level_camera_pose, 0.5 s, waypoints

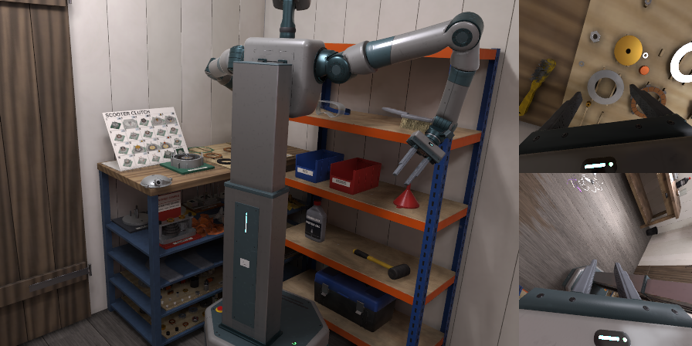R 523 426 1488, -61 71 -35, -78 -60 16, 42. L -43 549 2606, 0 100 0, -29 0 -96, 115. Base. Camera 1470, 1 28 96, 100 -4 0
R631606622439571465422440516042 L489637901500600500471500404115 B500500500

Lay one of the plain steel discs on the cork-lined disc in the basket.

R631607622439571465422440516043 L489646902
